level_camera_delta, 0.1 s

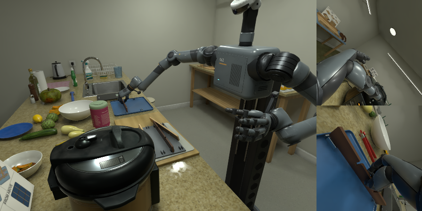R -311 545 1396, -21 90 38, -90 -3 -44, 3, tips 17 37 123, 24 56 124, 6 55 125, -13 42 57. L 228 248 482, -98 -17 7, 6 6 100, 96, tips 17 13 122, 29 -106 123, 6 -107 125, -18 -107 121. Base. Camera 598, -1 39 92, 100 2 0

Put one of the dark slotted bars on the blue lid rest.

R500503501499500500497t502519493i499491497m500491495r500499500 L500500500
